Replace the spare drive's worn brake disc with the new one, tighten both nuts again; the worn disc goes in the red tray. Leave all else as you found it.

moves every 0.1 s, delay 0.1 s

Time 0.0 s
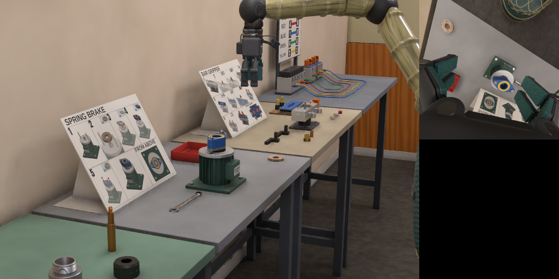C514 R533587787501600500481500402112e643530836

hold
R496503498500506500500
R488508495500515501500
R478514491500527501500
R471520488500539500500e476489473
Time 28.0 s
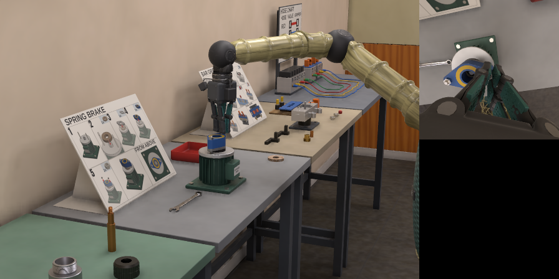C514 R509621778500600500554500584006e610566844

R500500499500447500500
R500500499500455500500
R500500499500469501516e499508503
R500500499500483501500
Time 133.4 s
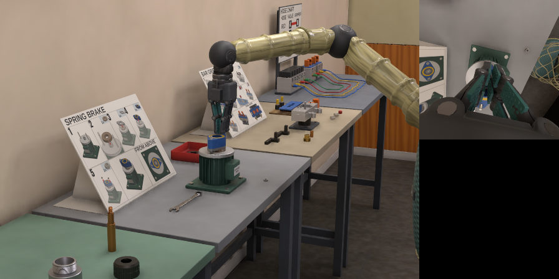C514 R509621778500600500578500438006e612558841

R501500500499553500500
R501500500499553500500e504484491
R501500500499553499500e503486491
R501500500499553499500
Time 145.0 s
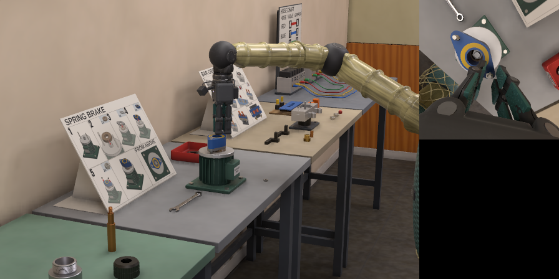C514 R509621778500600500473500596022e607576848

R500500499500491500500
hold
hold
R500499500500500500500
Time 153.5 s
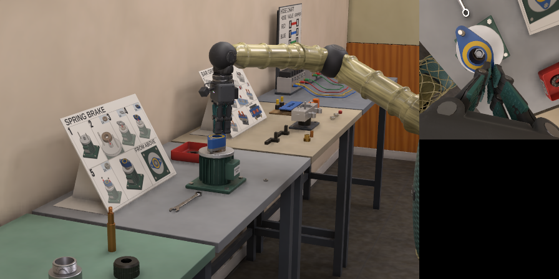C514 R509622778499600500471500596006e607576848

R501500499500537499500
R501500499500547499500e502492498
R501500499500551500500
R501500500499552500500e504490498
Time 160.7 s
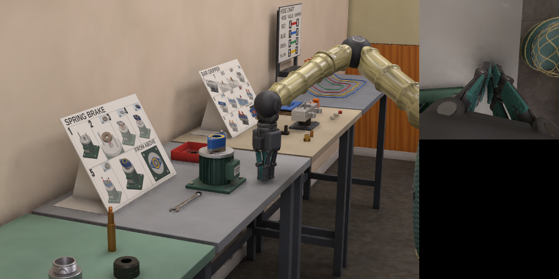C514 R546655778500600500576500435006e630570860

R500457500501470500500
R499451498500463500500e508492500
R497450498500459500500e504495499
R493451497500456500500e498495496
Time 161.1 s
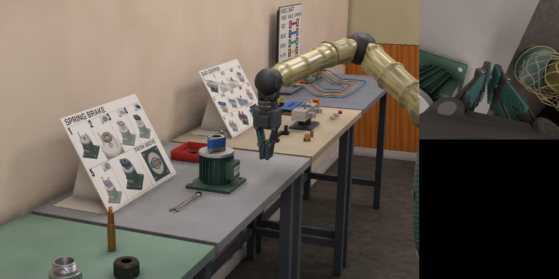C514 R545637778500600500598500479006e633567860

R487452494501454500500e492492492
R481458490501452500500e483492487
R474465487501452500500e476494484
R466474485500453500500e469497481
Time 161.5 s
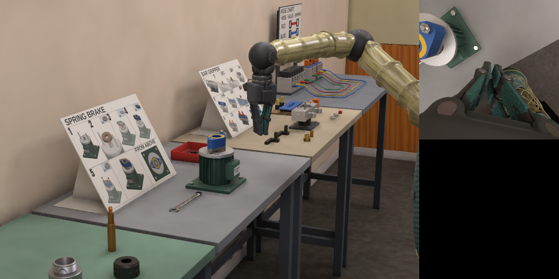C514 R535616774500600500583500556006e627564855

R459483483500454500500e463500477
R455491480501456500500e459503474
R453496479501458501500e458506473
R453500479500460501500e461508473
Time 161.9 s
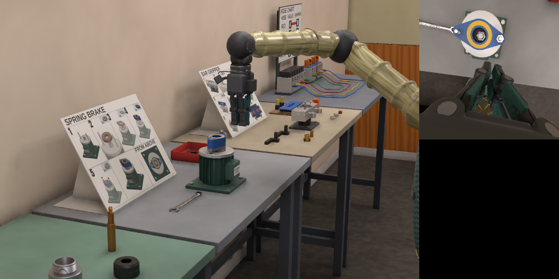C514 R518612766501600500538500592006e610565844

R456503481500461501500e463509473
R464506484500466501500e471510478
R473508488500473501500e478510484
R485510493500482501500e487509492
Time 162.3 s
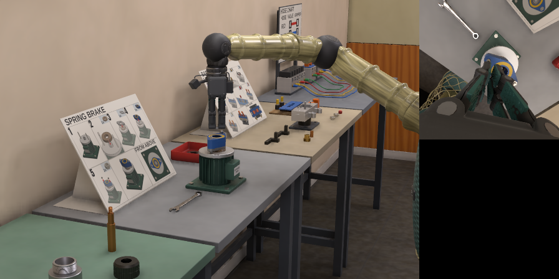C514 R502615759501600500485500599006e597569834

R494512497500491501500e495507499
R499508499500496501500e499504501
Re500502501
hold
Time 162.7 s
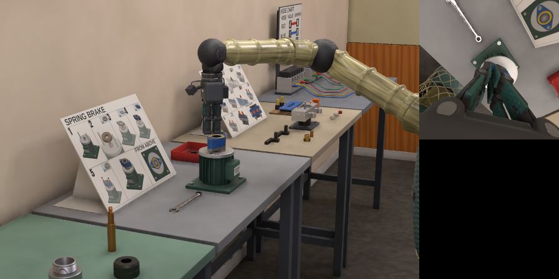C514 R501617759500600500479500598006e595571834

hold
R499501500500494500500
R499503500500488500500
R500504499500489500500
R500505499500492500500
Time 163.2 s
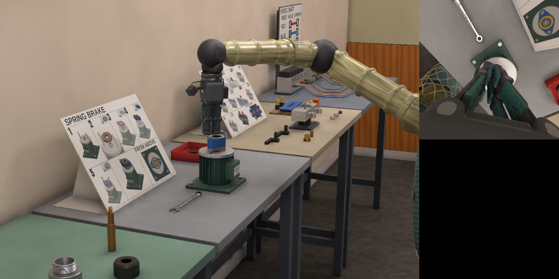C514 R501619759500600500467500594006e595572834

R500506500
R500506500
hold
R500502500
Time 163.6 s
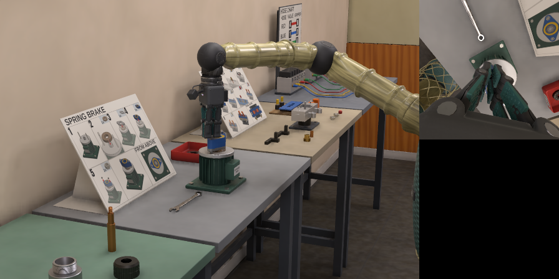C514 R501620759500600500464500593006e595572834

hold
hold
R500502500500514500500e500500501
R500502500500530500500
R500502500500542500500e503492498
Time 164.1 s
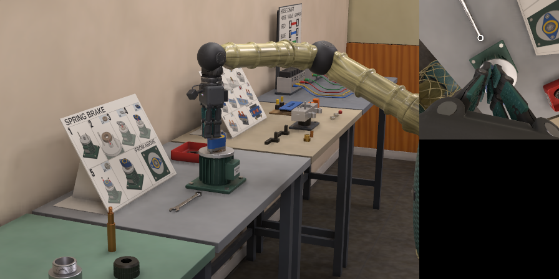C514 R501620759500600500484500599006e595571834

R500502500500550500500
R500502500500553500500e504488496
R500502500500553500500
R500502500500553500500e504488496
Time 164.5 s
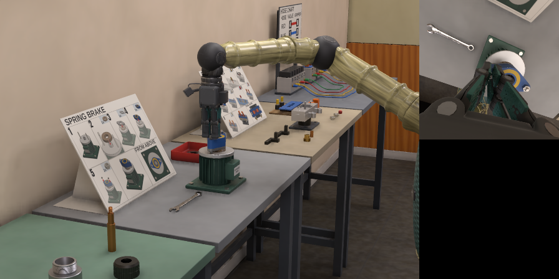C514 R501620759500600500549500587006e597566832

R500502500500553500500
R500502500499553500500e505486495
R500502500499553500500
R500502500500553500500e504486494
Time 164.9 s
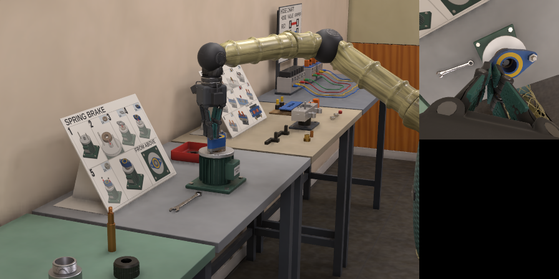C514 R501621759500600500597500526006e599559829

R500502500500553500500
R500501500499552500500e505485492
R500501500499552500500
R500501500499553500500e505484491
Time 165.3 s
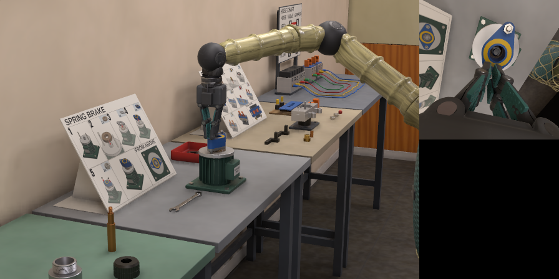C514 R501621759500600500581500441006e601552825

R500501500499554500500
R500501500499554500500e505482488
R500501500500554500500
R500501500500554500500e506481485
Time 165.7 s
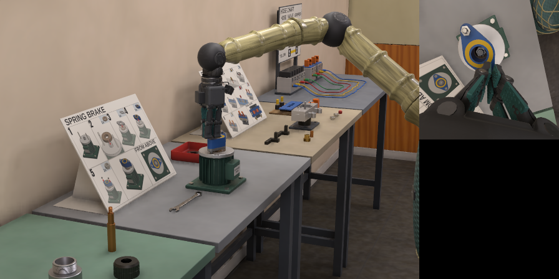C514 R501621759500600500522500402005e603544820

R500501500499555500500
R500501500499555500500e506481482
R500501500499556500500
R500500500500557500500e506479477
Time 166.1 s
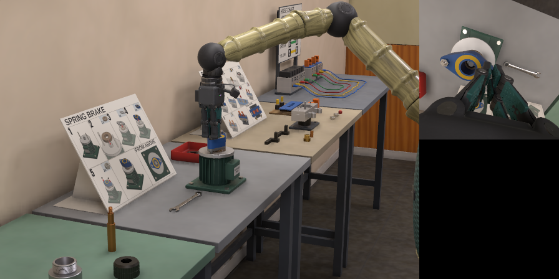C514 R501621759500600500442500418005e606535812

R500500500500557500500
R500500500499557500500e505479472
R500500500500549500500
R500500500500534500500
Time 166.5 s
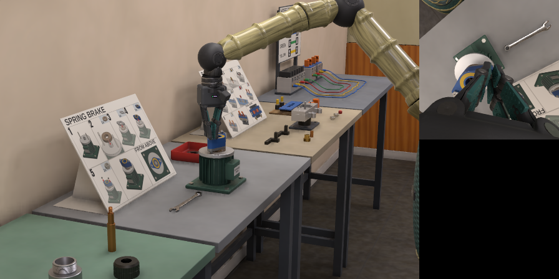C514 R501621759500600500400500498005e609526800

R500500500500519500516e501495491
hold
R500500500499501500500
hold
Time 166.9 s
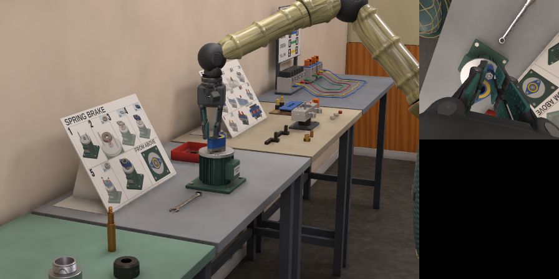C514 R501621759500600500401500515022e609525798

R501499499500492500500
R500500500501478500500
R500500500501463500500e496513520
R500500499500450500500
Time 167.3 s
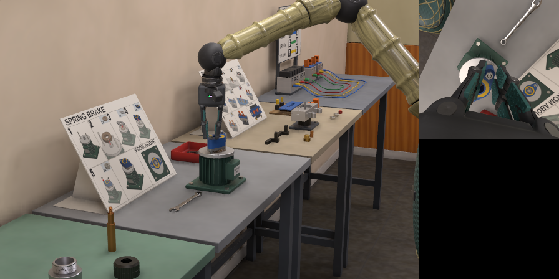C514 R501621759500600500400500492022e608528802

R500500500500444500500e494522529
R500500500500443500500
R500500500501444500500e493523524
R500500499501445500500
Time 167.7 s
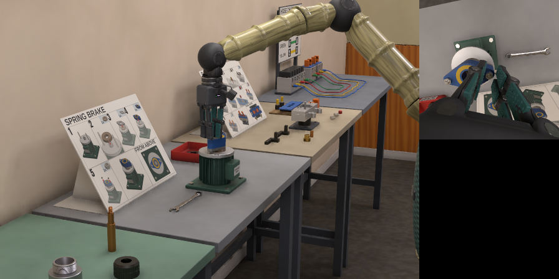C514 R501621759500600500439500421022e606537814

R500501500500445500500e493522520
R500500500500444500500
R500500500501445500500e494521516
R500500499501446500500
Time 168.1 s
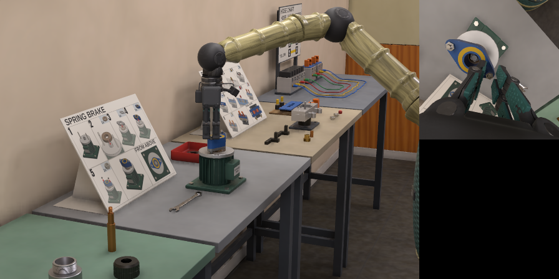C514 R501621759500600500519500402022e603546822

R500501499500447500500e494520513
R500500499500447500500
R500500500500447500500e494519511
R500500500501447500500
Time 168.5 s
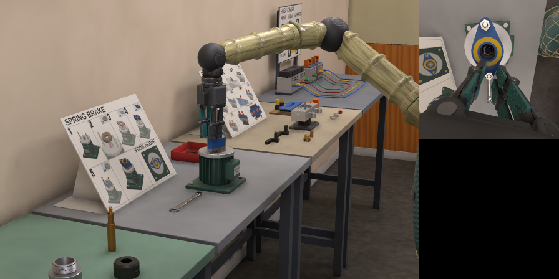C514 R501621759500600500584500446022e601554827

R500501500501447500500e494517509
R501500499500447500500
R500500499500447500500e495516507
R500500499501447500500
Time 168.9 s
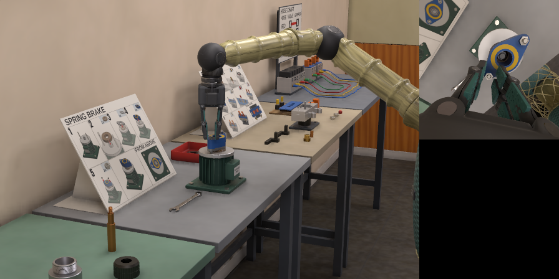C514 R501621759500600500594500534022e598561830

R500500500501447500500e495516506
R501500500500447500500
R500500500500448500500e496515506
R500500499500449500500
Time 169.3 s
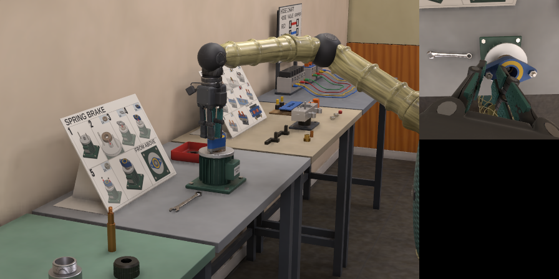C514 R501621759500600500542500591022e596568833

R500500499500451500500e495513503
R500500499501455500500
R500500500500464500500
R500500499500473500500e498508502
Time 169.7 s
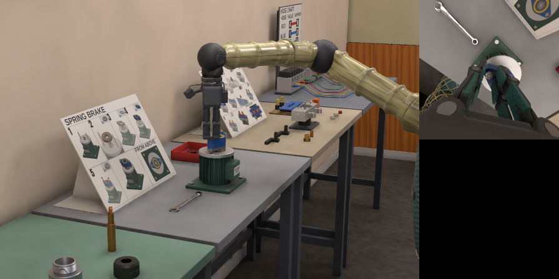C514 R501621759500600500482500598022e595572834

R500500499500482500500
R500500500500489500500
R500499500500495500500
hold
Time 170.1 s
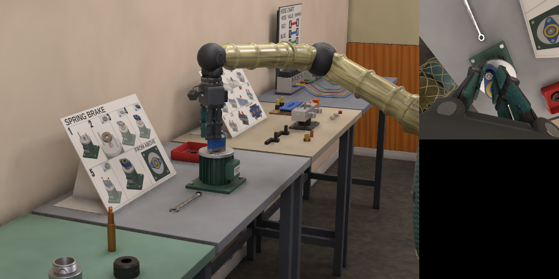C514 R501621759500600500458500591022e595574834

hold
hold
R501500500500500500478
hold
R500500499
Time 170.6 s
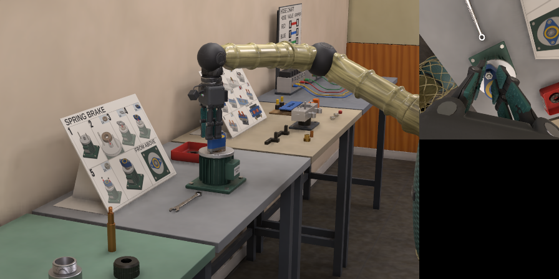C514 R501621759500600500458500591017e595574834

hold
hold
hold
R500500500500507500500
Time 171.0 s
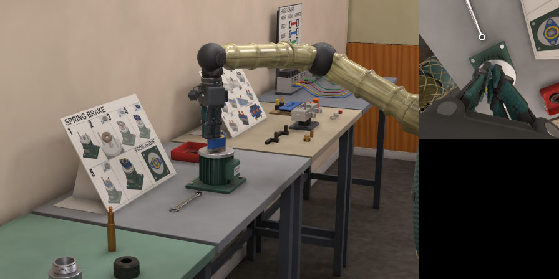C514 R501621758500600500458500591006e594574834

R500500500500520500500e501496499
R500500500500534500500
R500500500500545500500e503490498
R500500500500551500500
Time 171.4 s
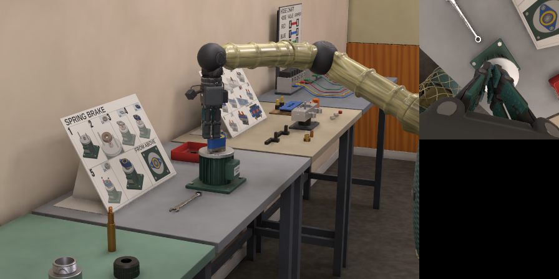C514 R501621759500600500505500600006e595571834

R500500500500553500500e504488496
R500500500500553500500
R500500500500553500500e504487495
R500500500500553500500
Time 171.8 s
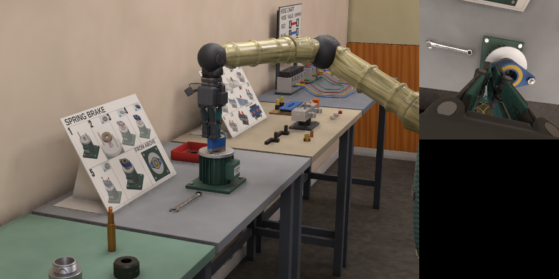C514 R501621759500600500575500566006e597565832

R500500500499553500500e505486495
R500500500499553500500
R500500500500553500500e505485494
R500500500500553500500
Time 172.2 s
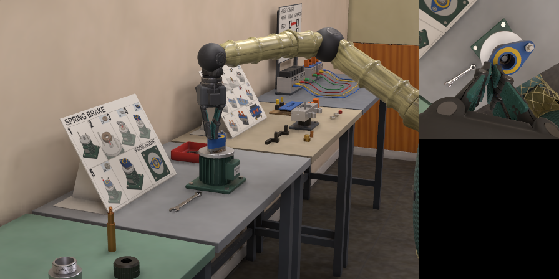C514 R501621759500600500600500502006e599558829

R500500500499553500500e505484492
R500500500500553500500
R500500500500553500500e505484490
R500500500499553500500
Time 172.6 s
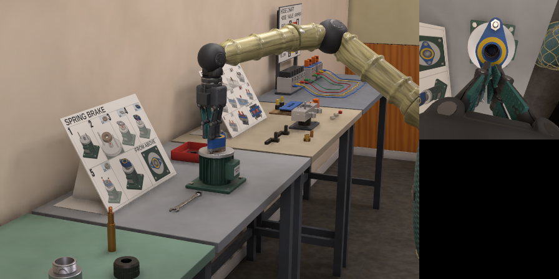C514 R501621759500600500571500429006e601551824

R500500500499553500500e506483489
R501500500499554500500
R500500500500555500500e506480485
R500500500500555500500
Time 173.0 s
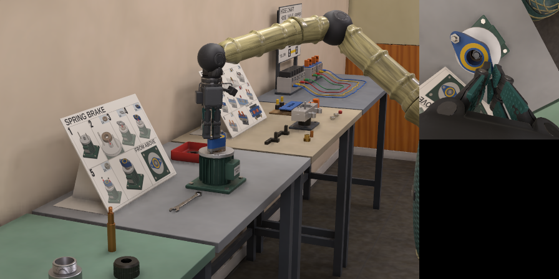C514 R501621759500600500486500401006e604542819

R500500500500555500500e506480481
R500500500500555500500
R500500500499556500500e506479477
R500500500499557500500e505479476
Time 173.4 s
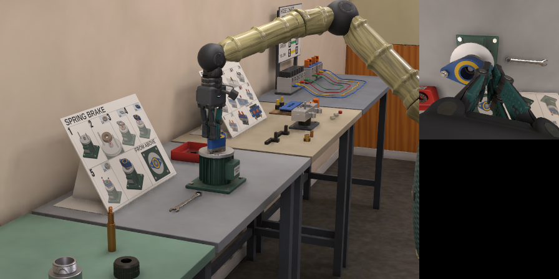C514 R501621759500600500423500436006e607533809

R500500500500557500500
R500500500500546500500e504483476
R500500500500531500516
R500499500499517500500
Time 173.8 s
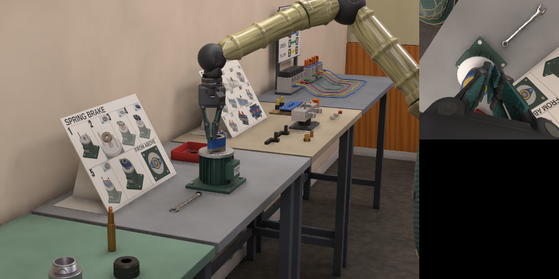C514 R501621759500600500400500505005e609526799

hold
hold
hold
R501500499501489500500
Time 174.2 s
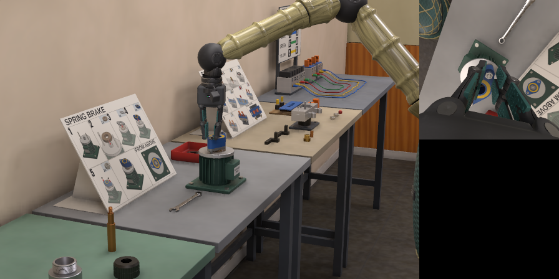C514 R501621759500600499401500515022e609525799

R501500499501474500500e497510514
R500500500500460500500
R499501501500449500500e494521528
R500500500501444500500
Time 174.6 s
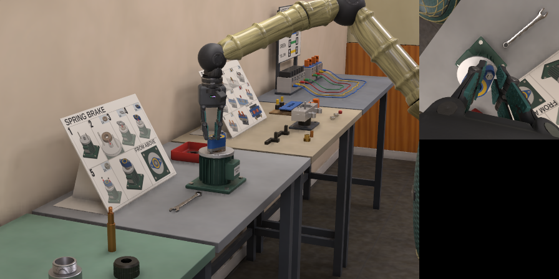C514 R501621759500600500409500460022e607531807

R500500499501444500500e494522525
R500500499500444500500
R500500500500444500500e494523522
R500500500500444500500
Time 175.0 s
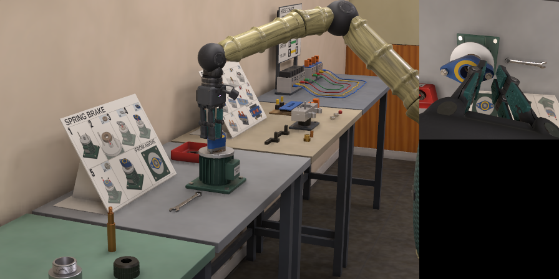C514 R501621759500600500470500405022e605541817

R501500500501444500500e494521517
R501500499501445500500
R500501500500446500500e493520514
R500501499500447500500
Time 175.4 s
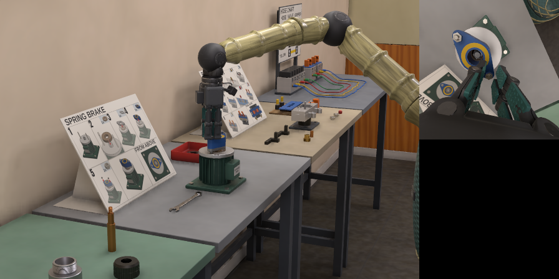C514 R501621759500600500551500414022e602549824

R500500500501447500500e494519511
R500499499501447500500
R500500499500447500500e494518509
R500500500500447500500
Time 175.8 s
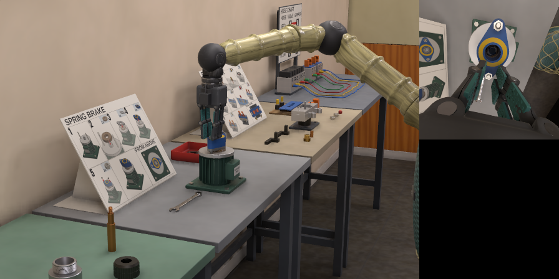C514 R501621758500600500597500478022e600557828

R500501500500447500500e495517508
R500500499501447500500
R500500499501447500500e495516506
R501500499500447500500
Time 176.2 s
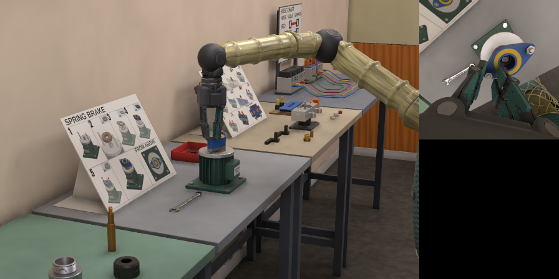C514 R501621758500600500584500555022e597564831

R500500500500448500500e496515506
R500500500500448500500
R500500499500449500500e495513504
R500500499501453500500
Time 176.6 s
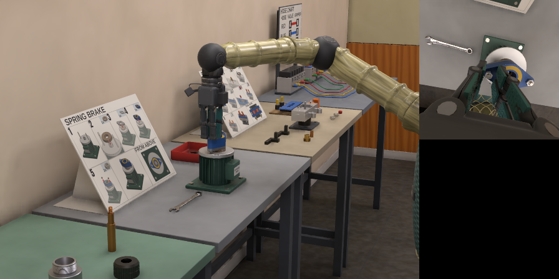C514 R501621759500600500529500596022e596570834

R500500500501457500500e497511503
R500500499500465500500
R500500500500475500500
R500499500500484500500
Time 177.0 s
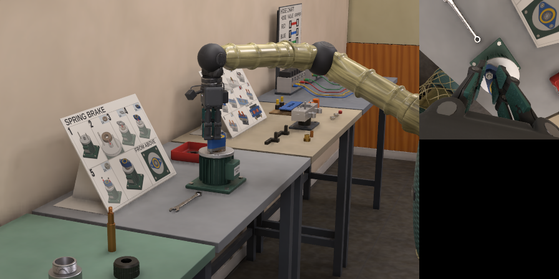C514 R501621759500600500471500596022e595573834

R501500499500491500500
R500500499500496500500
hold
hold
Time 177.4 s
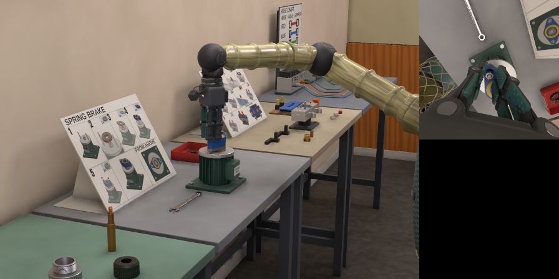C514 R501621758500600500459500591022e594574834

R500500500500500500478
hold
hold
hold
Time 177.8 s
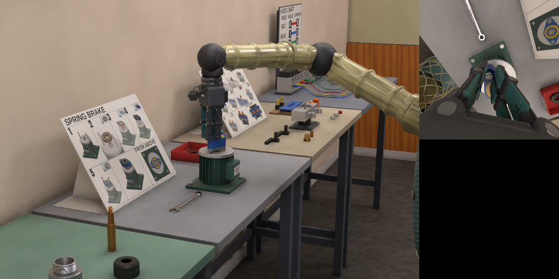C514 R501621758500600500459500591008e594574834

hold
R501499500500509500500e499501500
R501499500500524500500
R501500500500537500500
